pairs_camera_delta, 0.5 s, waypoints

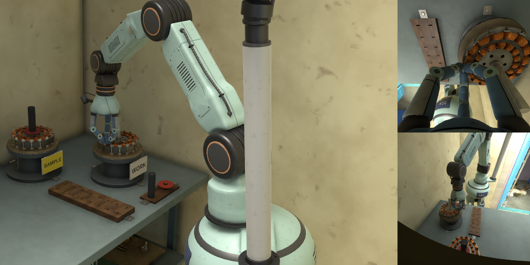R -301 21 1662, -6 95 32, 88 -10 47, 3, tips 0 -9 146, 6 4 144, -10 6 146. Base. Camera 806, 7 -93 -37

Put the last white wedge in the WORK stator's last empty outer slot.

position x=-4 y=-16 z=-7 rotation rx=+0.8 ry=-12.7 rz=-11.8 grip=+16 thumb thumb_x=+0 thumb_y=-9 thumb_z=+0 index index_x=+11 index_y=+5 index_z=+1 middle middle_x=-5 middle_y=+3 middle_z=+0 | base forward=+0 left=+0 turn_left=+0.0
